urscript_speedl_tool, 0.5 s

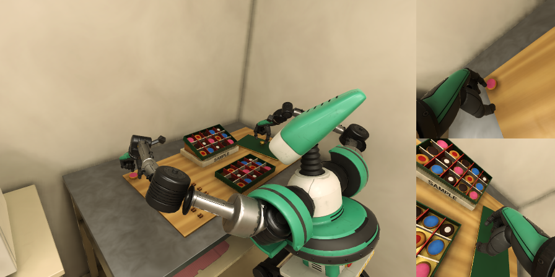R 317 568 1147, 0 100 0, -65 0 76, 29, tips 15 16 125, 15 77 125, 6 43 74, -10 40 66, -21 39 59. L -279 625 872, 2 100 -1, 67 -2 -74, 31, tips 15 -15 125, 15 -78 125, 6 -43 75, -10 -40 66, -21 -39 60. Base. Camera 689, 3 45 89, 100 -6 0

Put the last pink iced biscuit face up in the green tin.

speedl(in_tool([0.000, 0.000, 0.000, 0.00, 0.00, 0.00]), a=5) # right
rq_move(176) # right
set_thumb([0.000, 0.000, 0.000]) # right
set_index([0.000, 0.000, 0.000]) # right
set_middle([0.000, 0.000, 0.000]) # right
set_ring([0.000, 0.000, 0.000]) # right
set_little([0.000, 0.000, 0.000]) # right
speedl(in_tool([0.012, -0.075, 0.034, 0.00, 0.00, -0.02]), a=5) # left
rq_move(171) # left
set_thumb([0.000, 0.000, 0.000]) # left
set_index([0.000, 0.000, 0.000]) # left
set_middle([0.000, 0.000, 0.000]) # left
set_ring([0.000, 0.000, 0.000]) # left
set_little([0.000, 0.000, 0.000]) # left
set_base([0.000, 0.000, 0.000])
